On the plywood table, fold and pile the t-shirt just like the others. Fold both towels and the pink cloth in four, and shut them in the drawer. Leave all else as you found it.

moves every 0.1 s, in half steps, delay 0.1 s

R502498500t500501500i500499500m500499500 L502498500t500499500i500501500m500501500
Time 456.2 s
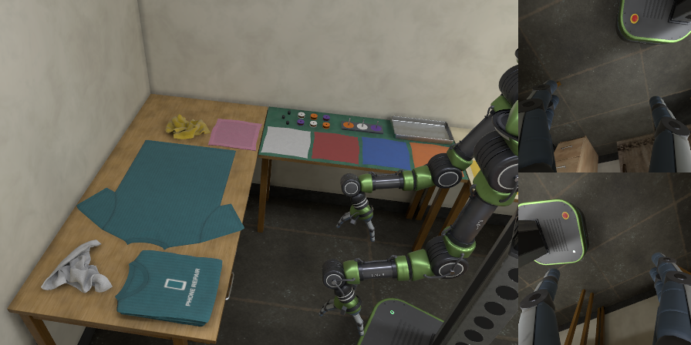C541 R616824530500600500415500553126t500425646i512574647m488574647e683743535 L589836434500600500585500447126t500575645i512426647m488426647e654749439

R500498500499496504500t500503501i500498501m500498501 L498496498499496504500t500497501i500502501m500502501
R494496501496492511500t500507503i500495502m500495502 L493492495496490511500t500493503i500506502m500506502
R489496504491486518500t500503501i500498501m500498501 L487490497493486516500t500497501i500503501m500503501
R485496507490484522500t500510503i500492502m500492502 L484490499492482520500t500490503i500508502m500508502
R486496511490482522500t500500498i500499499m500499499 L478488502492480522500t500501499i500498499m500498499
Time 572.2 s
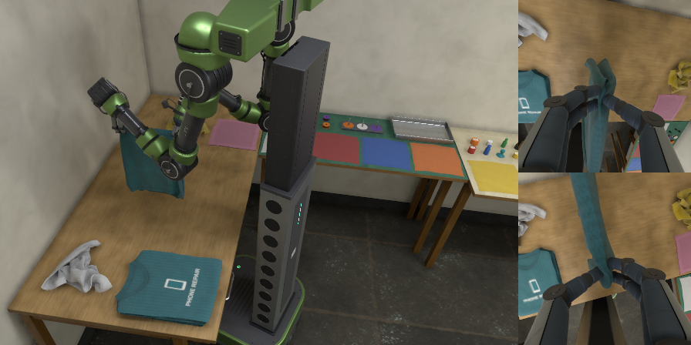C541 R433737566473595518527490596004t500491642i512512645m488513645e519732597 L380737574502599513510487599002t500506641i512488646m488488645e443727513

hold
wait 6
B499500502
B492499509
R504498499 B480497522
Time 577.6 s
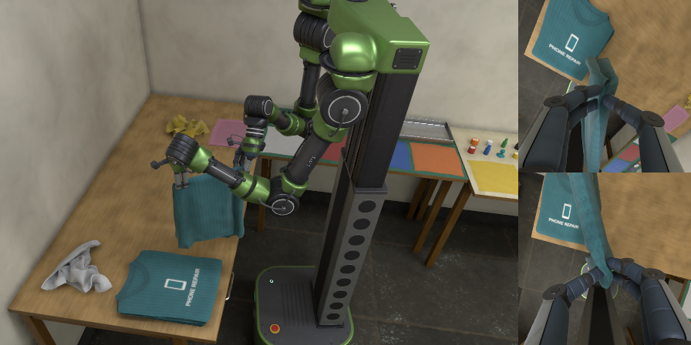C541 R494737518468595503478490597003t500491642i512511645m488513645e555732586 L445737499495599513461486591001t500506641i512488646m488488645e529727476

hold
hold
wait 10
R496498501500498500500 L497498496500498500500
R490498500500496502500 L494498493500496500500
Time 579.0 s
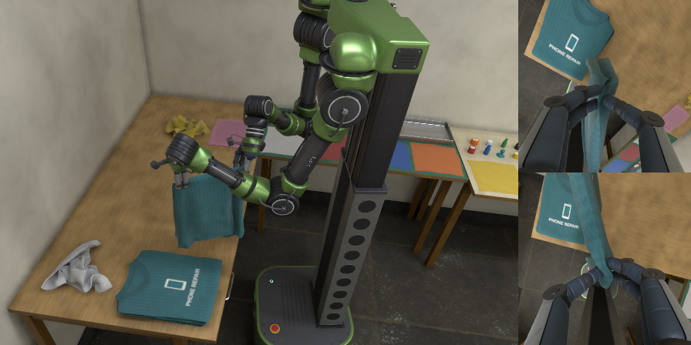C541 R494737518468595503478490597003t500491642i512511645m488513645e555732586 L445737499495599513461486591001t500506641i512488646m488488645e529727476

R482498500500492502500 L490498490500494500500
R477498498498490502500 L487498488500494500500
R473498497498490502500 L485498487500492500500
R471498498498490502500 L485496485500492502500
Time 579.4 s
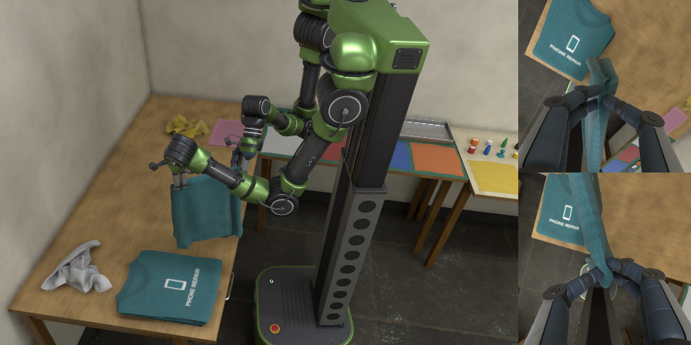C541 R491737518467594501474490596003t500491642i512511645m488513645e553732585 L443737497495599513459486590001t500506641i512488646m488488645e528726476

R467498499498488502500m500486494 L482496483500490502500
R467498499498488502500 L482498481500490502500
R463498497498486502500t500516492 L482498479500490500500i500517493
R460498496500486502500 L479498478500490500500
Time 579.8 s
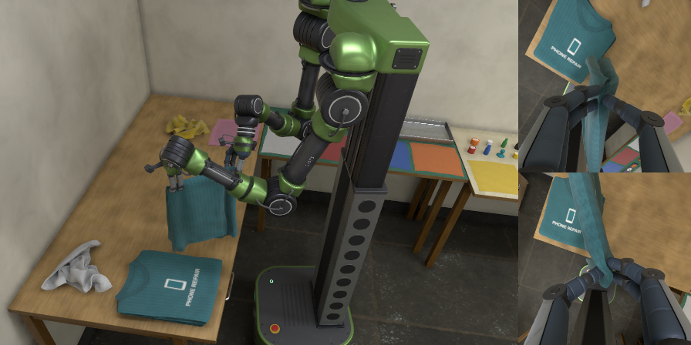C541 R485737517466594498468490594003t500491642i512511645m488512645e550732582 L439737494493599513454486588001t500506641i512488646m488488645e527726475

R458498496500486502500 L477496478500488500500
R456498497499486504500i500486494 L477496476500488500500
R454498497499486504500 L477498476500486500500i500517492
R454498497499484504500 L476498474500486502500
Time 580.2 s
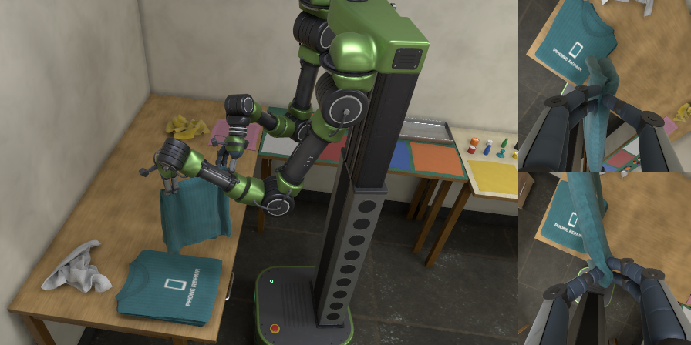C541 R478737516465594496461490591003t500492642i512510645m488512645e546731579 L435737490493599513449486585001t500506641i512488646m488488645e524725474

R452496495499484504500 L474498475500486502500
R452498495499484504500 L472496473500486502500
R448498494499484504500m500486494 L472496473500486502500
R448498494501482504500 L472496471500484502500
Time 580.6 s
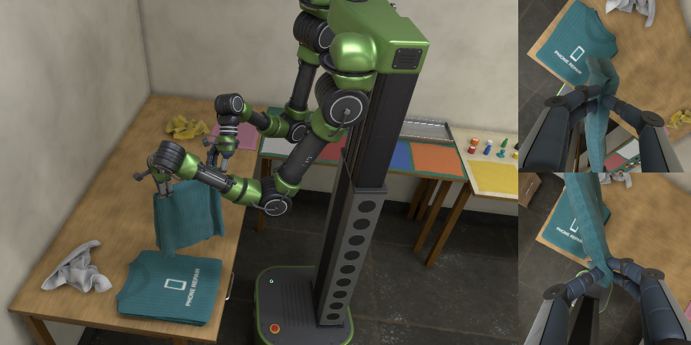C541 R470737515464593492453489588002t500492642i512510645m488512645e540730576 L431737486491599512442485580001t500506641i512488646m488488645e522724472

R446496495501482504500 L472498471500484502500
R445496493499482504500 L472498471502484502500
R445498493499484504500 L470496471502484502500
R444498493499484504500 L471496469502484502500
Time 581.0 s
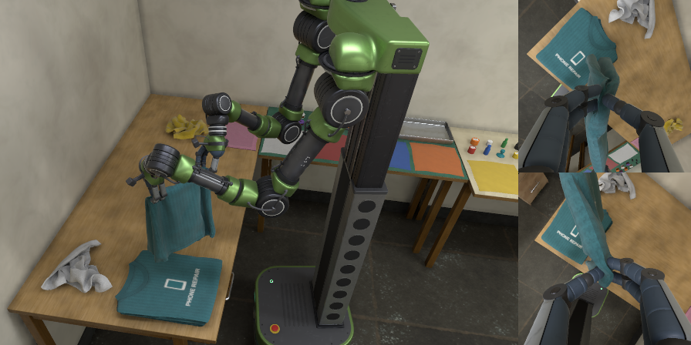C541 R461736514463592488445488583002t500492642i512510645m488512645e533728573 L426737481490599512436484575001t500506641i512488646m488488645e519723471

R444498493499482504500 L469496469500482502500
R444496493499482504500 L469498469500482502500
R442496493499482504500 L469496469501482504500
R442496493501484504500 L469496469501482504500
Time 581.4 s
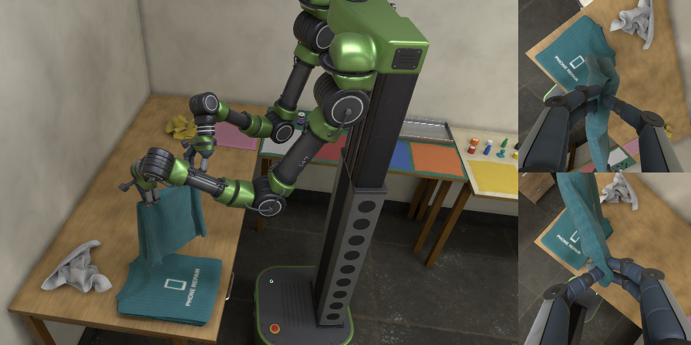C541 R451736513463591484437488577002t500492642i512510645m488512645e526726571 L420736476488599512429483568001t500505641i512488646m488488645e517721469

R442498493501484504500 L471498467503482504500
R443496491501484504500m500486494 L469496468503482504500
R443496489501482504500 L469496469503480504500
R443496489501484504500 L469496469501480504500
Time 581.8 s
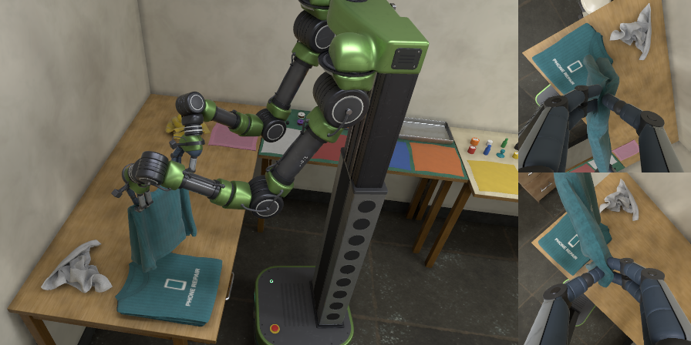C541 R441736511462591481431486571002t500492642i512510645m488512645e518722568 L415736471485598512423481560000t500505641i512488646m488488645e514720468

R443498491503484504500 L469498469501480504500
R443498491503484504500 L469498469501482504500
R445496491501484506500 L470496471503482505500
R445496491501484506500 L472496471503482505500
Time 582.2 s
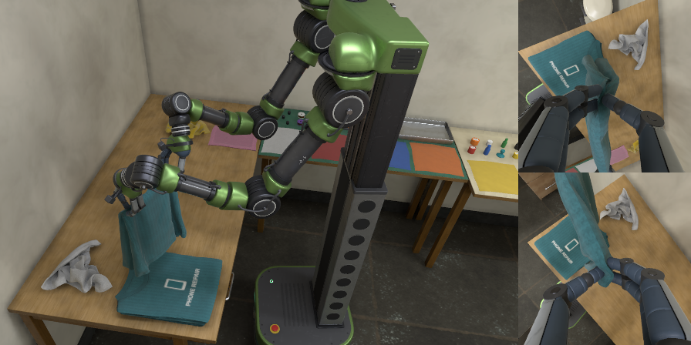C541 R433736509463590479426484565002t500492642i512510645m488512645e512719566 L410736466482598511417479553000t500505641i512488646m488488645e513719467

R447496490501486506500 L472496471503480505500
R447496490501486504500 L472496473501480506500
R449496490501486504500 L472496473501480506500
R449496490501486504500 L472496473501482506500
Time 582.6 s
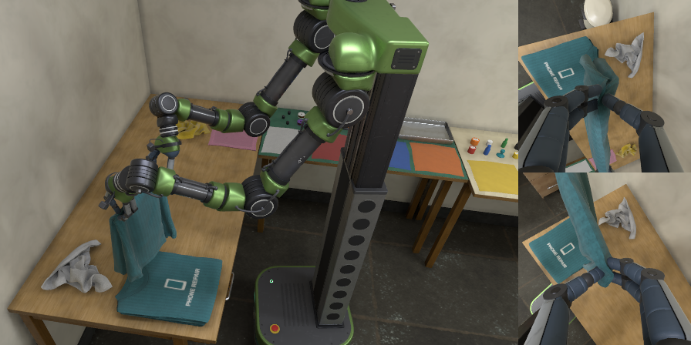C541 R422736507462590477420481557002t500492642i512510645m488512645e503712563 L404736461478597511413476542000t500505641i512488646m488488645e511717465

R451498490501486506500 L472496475501482506500
R453498491501486506500 L473496477501482506500
R455498491501488504500 L475496478501484506500
R457496490501488504500 L477496478501484506500
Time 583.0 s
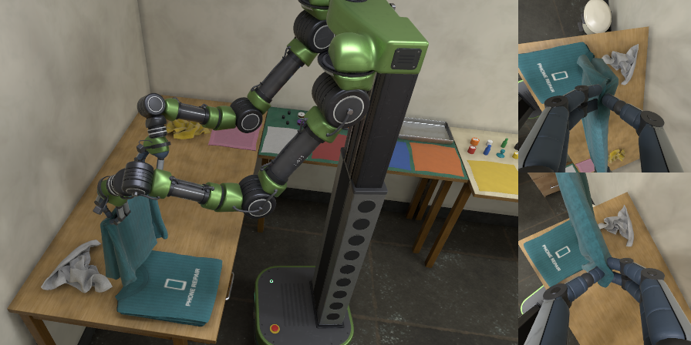C541 R414736505462589474417479551002t500492642i512510645m488511645e496707561 L399736456474596509409473533000t500505641i512488646m488488645e509716464

R458496492501490504500 L478496480501484506500m500515493
R460496492501490506500 L478496480501484506500
R462496493501490504500 L480496484501486506500
R464496493501490504500 L482496483501486506500
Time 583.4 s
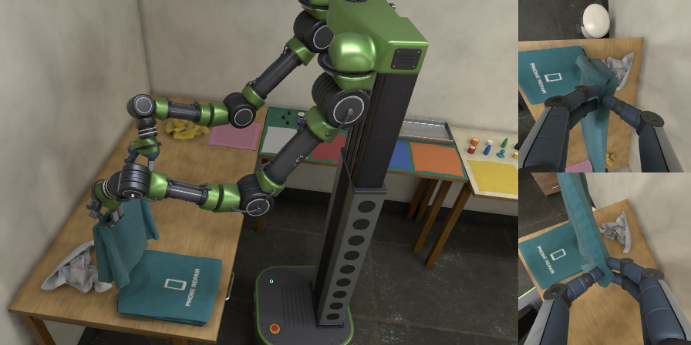C541 R406736503462588473414477546002t500492642i512510645m488511645e490700559 L395736452471595507408470524000t500505641i512488646m488488645e507715463

R468496494499490504500 L483498485501488504500
R470498494499492504500 L485498487501488504500
R473498495501492504500 L485496489501490504500
R474496495501492504500 L488496490501490504500
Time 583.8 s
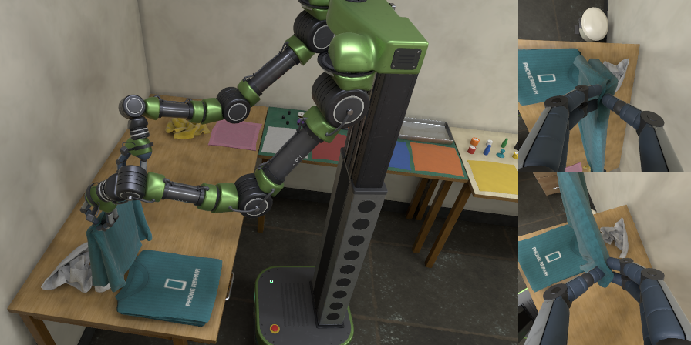C541 R400736501462588471412475541002t500492642i512510645m488511645e486694558 L391736450468595506407468518000t500505641i512488646m488488645e506714463

R479496496 L488496490499490504500
R481496498500494502500 L490496492501492504500
R487496498
hold
